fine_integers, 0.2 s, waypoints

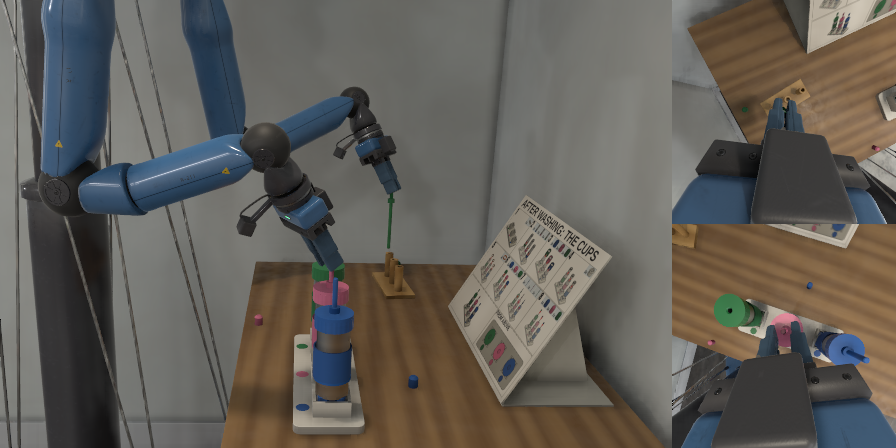R 419 -125 228, 39 34 -85, 66 -75 0, 21. L 473 410 239, 48 -20 -85, -38 -93 0, 7. Base. Camera 607 -1188 586, -16 95 -27, 98 17 3
41894,-12474,22798,-26725,-10105,-7504,2092,47320,41020,23886,28706,-5615,8076,677,0,0,0

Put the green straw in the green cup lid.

40900,-13365,24811,-26723,-10098,-7519,2092,46596,36807,25244,28681,-5688,8080,0,-11,-6,0
